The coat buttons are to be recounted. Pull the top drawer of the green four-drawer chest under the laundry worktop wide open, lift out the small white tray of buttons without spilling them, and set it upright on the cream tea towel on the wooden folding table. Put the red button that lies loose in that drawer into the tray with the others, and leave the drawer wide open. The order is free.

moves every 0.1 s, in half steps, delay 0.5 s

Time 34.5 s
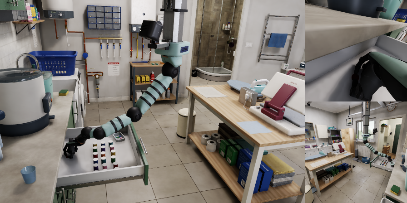C522 R373719549473591469432505573007t516528608i522558610m505543572r489540563l473538557e477652577

R516478513503494498500t501504499i500496498m500500497l500501498
R525474526507486496500t501503499i500497499m500501499r500501500l500501499
R535476537509480496500m500501500r500500501l500501500
R537476540509478496500m500500502l500501501
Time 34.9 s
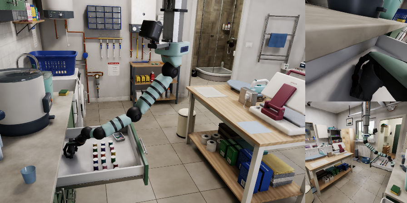C522 R373718549473591469432505573007t516529608i522558610m505543568r489540560l473538555e477652577

R537476538511476498500r500500502
R536478536513474498500r500500501l500500501
R538482535516474499500t501504499
R535482534516472502500t501506498i500495498m500500499r500500499
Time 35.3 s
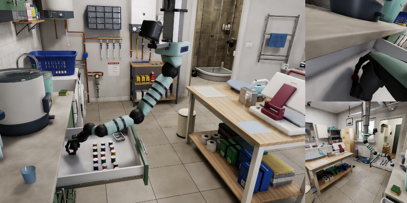C522 R377714554478593471427504568007t515529608i522558610m505544565r488542558l473538553e481657580

R535482534517472503500l500500499
R536482536518472505500r500501498
R537482533518470505500t501505498r500500499
R539482536516470506500t501504499
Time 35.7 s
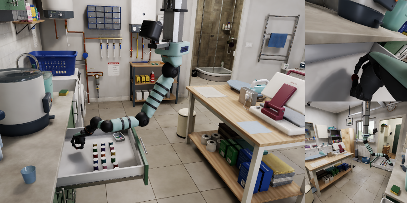C522 R386709562484596476416500553007t515529608i522558610m505544567r488541560l473539554e489665587

R539482536516472506500i500496498m500500501r500499501l500500501
R539484536516472506500r500500502
R542486537514472507500
R552490542514472507500
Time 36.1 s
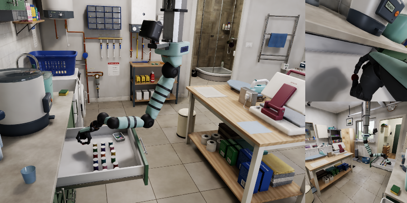C522 R394705570485598485406491534007t515529608i522558610m505544566r488542558l473539553e498671593

R562498542513472505500
R570506542511476502500
R575512543512480499500
R575516539511482498500
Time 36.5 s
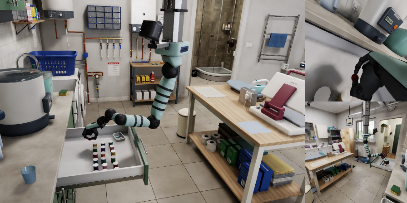C522 R402701578483598494402484511007t515529609i522558610m505544567r488541560l473539554e508677601

R572520536509482499500
R573520537509484499500
R575520536509484496500
R574520535509484496500
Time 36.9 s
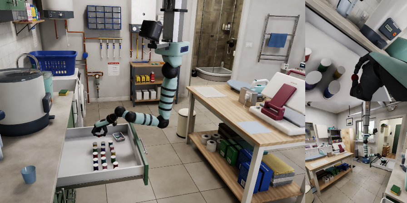C522 R416701588481598500402481490007t515529609i522558610m505544567r488542560l473539554e524681611

R565518531509486499500
R552514523506488498500
R531510513504492499500
R512504504
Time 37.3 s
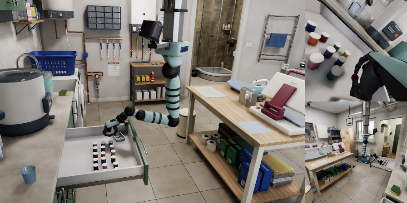C522 R433705597481598506404483476007t515529609i522558610m505544567r488542560l473539554e544680617

hold
hold
hold
R502512506501500497500
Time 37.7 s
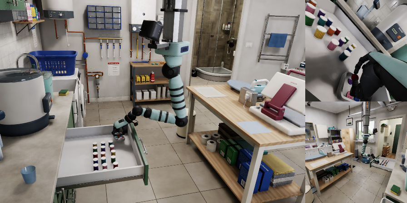C522 R446708604482598510407486466007t515529609i522558610m505544567r488542560l473539554e558678613

R502522511
R501516509501500497500
hold
hold
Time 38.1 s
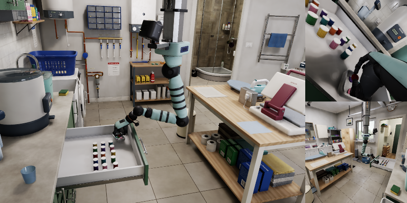C522 R447708604482598510407486465007t515529609i522558610m505544567r488542560l473539554e560677613

hold
Rt501503499i500497499m500500501
Rt500501500i500499500m500500501
Rt500499500i500501500m500500499
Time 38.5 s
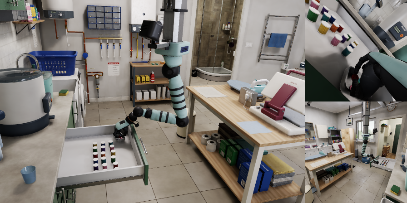C522 R447712605484598511407488465007t515529609i522558610m505544567r488542560l473539554e560677612

Rm500500499
Rt500498500i500502500
Rt500497500i501506500m500500503r500499502l500499502
Rt500495500i501508499m500500505r500499504l500499504
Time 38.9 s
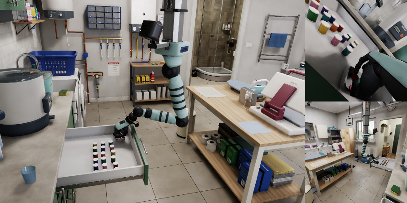C522 R447712605484598511407488465007t515529609i522558611m505544568r488542560l473539554e560677612

Rt500497500m500500506r500499504
Rt500500499r500499503l500500503
Rt500502500r500500502
R497500499m500500501
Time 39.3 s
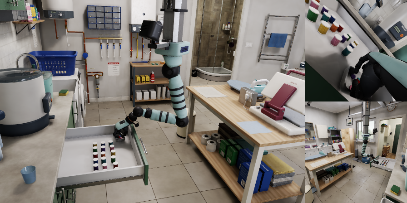C522 R447711605484598511407488465009t515528609i522559611m505544567r488542560l473539554e560677612

R491492501502502496500m500500501r500500501
R481484503503504491500
R467488508505506487500
R460500508504506485500
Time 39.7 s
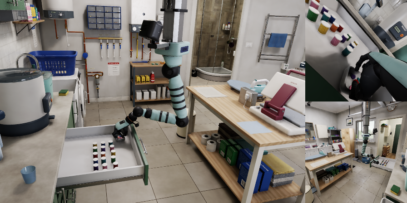C522 R447711605484598511407488465015t515525608i523567610m505544573r489540565l473538558e560677612

R470514506502504489500
R483524504501502494500
R498528501
R500522500
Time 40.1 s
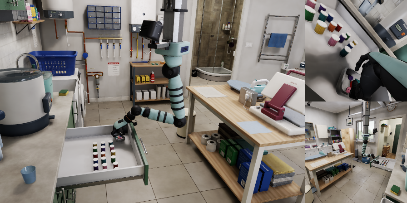C522 R444710606488599513406493467014t515526609i523567610m505544574r489540566l473538559e555678613

R500514500
hold
hold
hold
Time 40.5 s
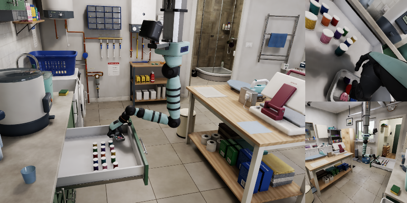C522 R439713607496599514405501469014t515526609i523567610m505544574r489540566l473538559e546680614

hold
Rt500503500i500497500
Rt500504500i499495500
Rt500504500
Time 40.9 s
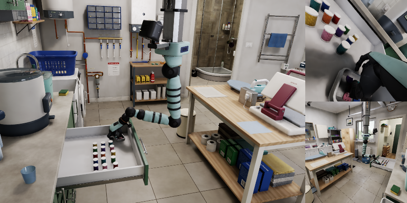C522 R439716607496599514405500469014t515526609i523567610m505544574r489540566l473538559e547680615

Rt500503500i499495500
Ri499495500
Rt500502500i500495500
Rt500503500i500495500
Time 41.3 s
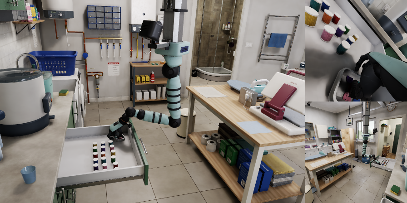C522 R439716607496599515405500469012t515527609i523566610m505544574r489540566l473538559e547680615

Rt500504500i500495500
Rt500504500i500495500
Rt500504500i500495500
Rt500504500i500496500
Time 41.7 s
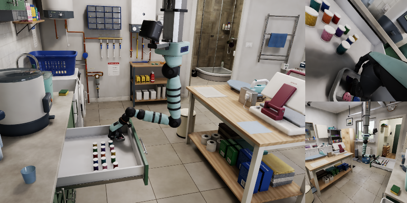C522 R439716607496599515405500469005t515531609i522559610m505544574r489540566l473538559e547680615

Rt500504500i500499500
Rt501504497i500496497m500500499r500500499
Rt501508495i499492494m500500497r500500497l500500498
Rt502511493i499488491
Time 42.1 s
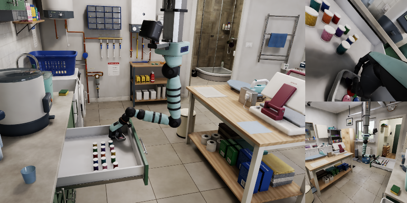C522 R439716607496599515405500469000t516535609i521553610m505544574r489540566l473538559e547680615

Ri499489492m500500497r500500497l500500498
R500494500501500502500t502512494i499488492m500500497r500500497l500500498
R502484499499500506500m500500497l500500498
R506474498498502508500m500500497r500500497l500500498
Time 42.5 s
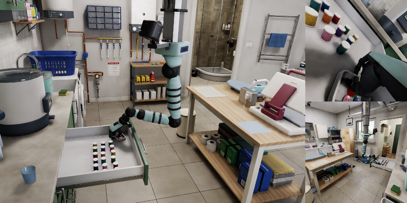C522 R439716607496599515405500469000t515537609i521552610m505544574r489540565l473538559e547680615

R514466500497502509500m500500497r500501497l500500498
R522456500495504511500
R527446504498506511500m500500497r500501498l500501498
R506442501498506508500
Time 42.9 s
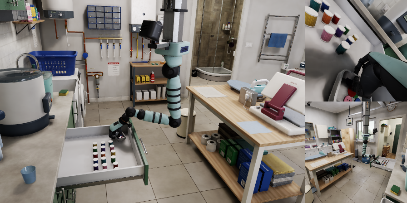C522 R439715607494599515405499469000t515538608i521551609m505544570r489540561l473538556e547680615

R466446499498504504500m500500497r500501498l500501498
R430450497499504503500
R420456496
R422462492m500501499r500501499l500501499
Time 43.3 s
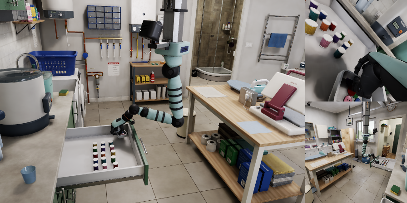C522 R442706607487598512404491472000t515538608i521551610m505544566r488541558l473538554e552679614

R420468492
R415474492
R411480493
R406482493e408484489
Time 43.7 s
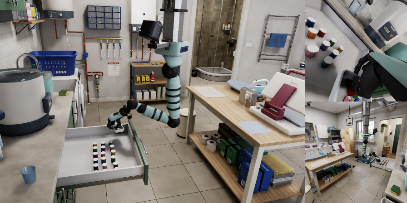C522 R434695607484598512404487475000t515538608i521551610m505544563r488542556l472539552e545680615

R403484493e409480487
R403486493500500500500e410474488
R404484497
R407484495
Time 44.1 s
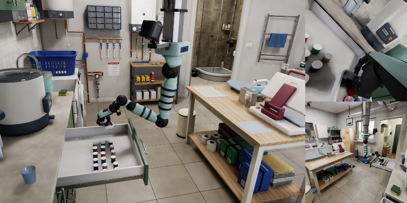C522 R416688605484598512404488475000t515538608i521551610m505545562r488543555l472540551e523681615

R413486493
R426488494
R447492497
R469496497
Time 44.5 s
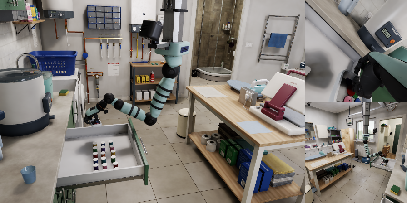C522 R394685603485598512404488475000t515538608i521551610m505545562r488543555l472540551e503676613

R487498499
hold
hold
hold
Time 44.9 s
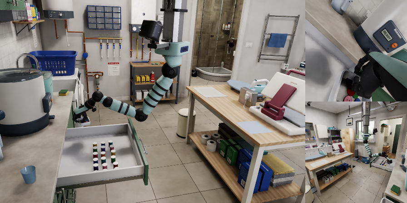C522 R377682602485598512404488475000t515538608i521551610m505545562r488543555l472540551e486668612

hold
B499500499
B495500494
B489498486
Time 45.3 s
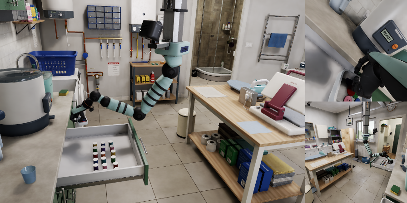C522 R374682602485598512404488475000t515538608i521551610m505545562r488543555l472540551e483666611

B482497478
B475495470
B469495462
B463494454
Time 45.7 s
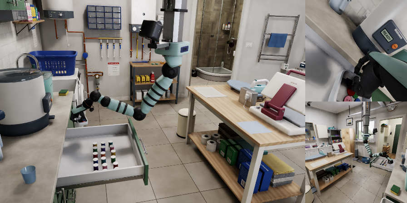C522 R374682602485598512404488476000t515538608i521551610m505545562r488543555l472540551e483667611

B458493447
B453493442
B448493437
B444492432
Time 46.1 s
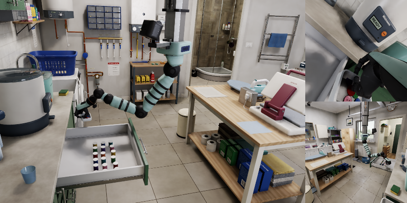C522 R377682622486598513402488483000t515538608i521551610m505545562r488543555l472540551e486667621

B441492427
B438492423
B436492421
B435492420
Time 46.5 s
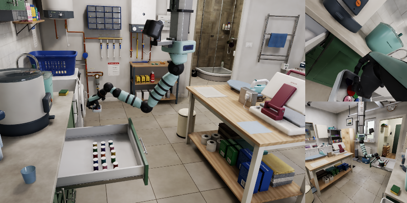C522 R389682666488598516401488499000t515538608i521551610m505545562r488543555l472540551e495666645

B434491419
B433491418
B434492419
B436492421
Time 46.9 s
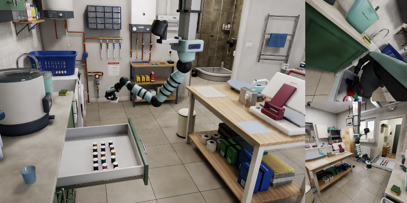C522 R417682721492598518403488522000t515538608i521551610m505545562r488543555l472540551e515666676

B438492423
B440492426
B443492430
Rt502511495i499487491 B447493435
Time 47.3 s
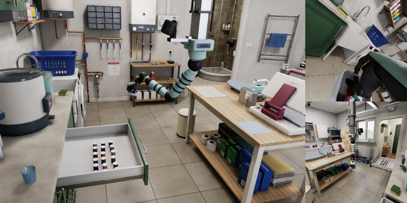C522 R461682772496598519412488545000t515538608i521551610m505545562r488543555l472540551e545666704

B452493441
B457493447
B462494453
B468495460
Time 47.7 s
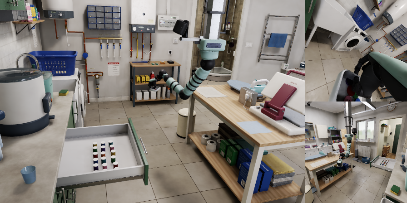C522 R512682809501598520424488564000t515538608i521551610m505545562r488543555l472540551e578666724

B474496467
B481496475
B487497484
B494499492
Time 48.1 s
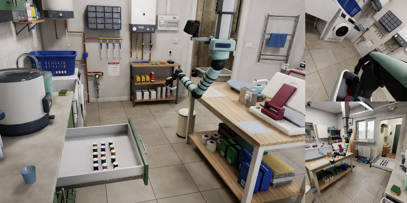C522 R556682828504598519437488577000t515537608i521551610m505545562r488543555l472540551e608667733

hold
hold
hold
hold
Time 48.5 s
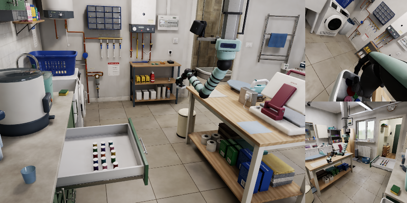C522 R580682835506598519444488582000t515537608i521551610m505545562r488543555l472540551e624667735

hold
R503500501
R517502508500504500500
R536504514500506500500
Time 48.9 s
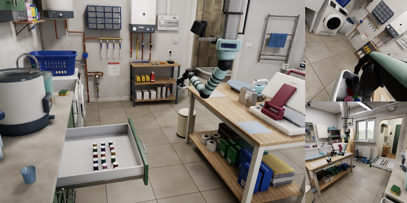C522 R581682835506598519445488583000t515537608i521551610m505545562r488543555l472540551e626667736

R555506521500510500500
R571506527500512500500
R578506530500514500500
R582508532500516500500
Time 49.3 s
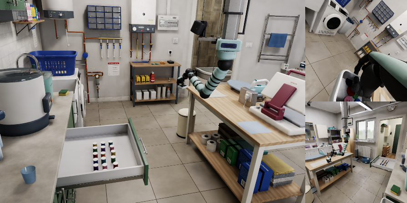C522 R582682835507598519445488583000t515537608i521551610m505545562r488543555l472540551e627667736

R580508533500514500500
R580508533500514500500
R583506533502516499500
R581508530501516497500
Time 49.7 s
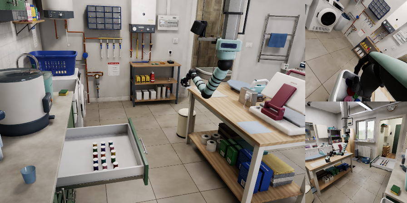C522 R595683840508598518452488587000t515537608i521551610m505545562r488543555l472540551e631667737

R582508532500514500500
R583508533500514500500
R584508532500516500500
R581508530500516500500
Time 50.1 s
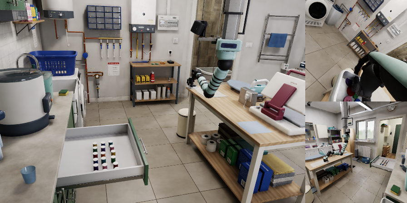C522 R613685848510598517462488592000t515537608i521551610m505545562r488543555l472540551e637666739

R581508530502514499500
R580506533502514499500
R578512530500514500500
R575518529500514500500
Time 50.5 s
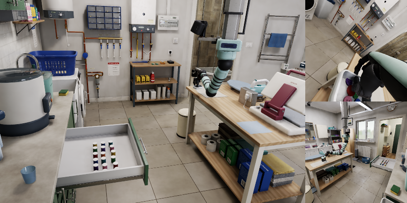C522 R631687855512598516473488595000t515537608i521551610m505545562r488543555l472540551e642665742

R567528525499512498500
R557534524501510497500
R549540520502508499500
R543542514500508500500
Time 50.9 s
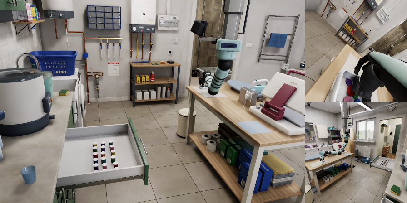C522 R649689861513598515484488598000t515537608i521551610m505545562r488543555l472540551e648662747

R534538511500506500500
R521528510
R511514505
R504504502500502500500
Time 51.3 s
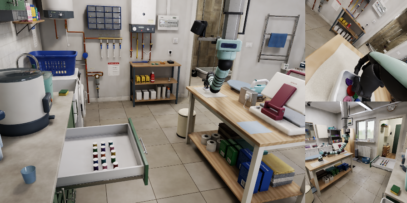C522 R663695867515598513492488599000t515537608i521551610m505545562r488543555l472540551e652658751

hold
hold
hold
hold
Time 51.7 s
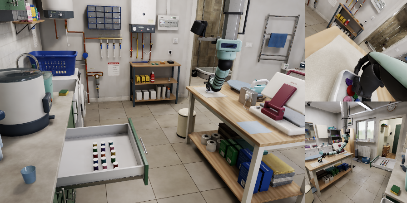C522 R669703869515598513495488599000t515537608i521551610m505545562r488543555l472540551e655655754

R500502500
R500506500
R500510500
R500510500
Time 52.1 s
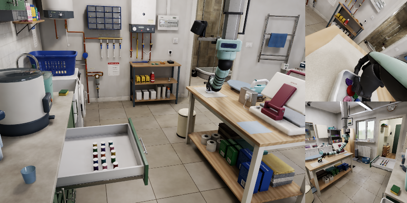C522 R670703869516598513496488599000t515537608i521551610m505545562r488543555l472540551e655655754

R500510500
R500512500
R500500500
R499498498
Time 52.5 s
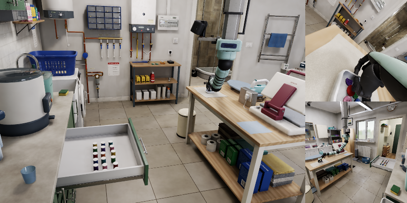C522 R670704869516598512496488599000t515537608i521551610m505545562r488543555l472540551e655655754

hold
hold
hold
hold
